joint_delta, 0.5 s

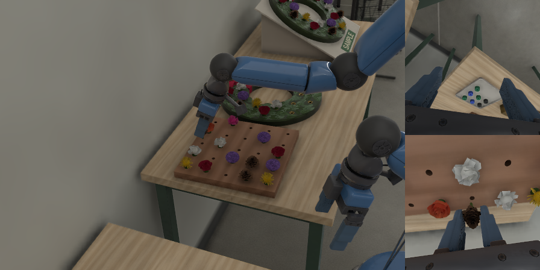R joints 11 32 68 -4 -80 11, 684 -345 817, 32 -13 -94, 37 93 0, 27. L joints -14 1 126 -5 -110 12, 454 137 887, 30 0 -95, 0 100 0, 94. Torso joints 636. Base. Camera 716 799 1618, -2 -81 -58, -99 8 -7

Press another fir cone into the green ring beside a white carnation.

R563369766516369451498 B500500500
